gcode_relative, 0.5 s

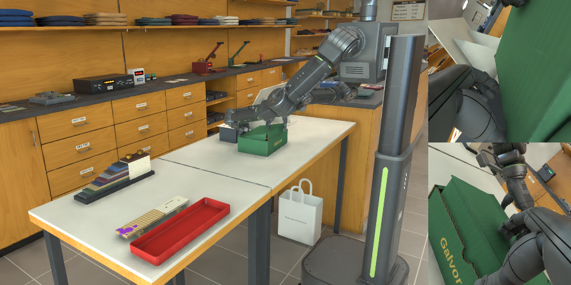R 419 80 906, 16 13 -98, 75 63 20, 66, tips 13 1 105, 18 81 105, 3 79 105, -11 72 102, -23 74 92. L 571 156 862, 29 -30 -91, -6 94 -33, 65, tips 13 -1 105, 17 -78 105, 3 -78 105, -11 -78 102, -23 -79 90. Base. Camera -438 1532 1372, 63 -72 -31, -76 -65 -3

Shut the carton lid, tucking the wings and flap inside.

T1 G91 G1 X-2.4 Y0.2 Z-17.0 A-1.0 B1.4 C0.0 S62.6
T1 M100 (index) -0.4 -1.2 0.3
T1 M100 (middle) -0.2 -2.3 -0.1
T2 G91 G1 X-37.5 Y29.2 Z42.5 A2.2 B6.4 C8.3 S64.7
T2 M100 (thumb) -1.0 0.4 0.1
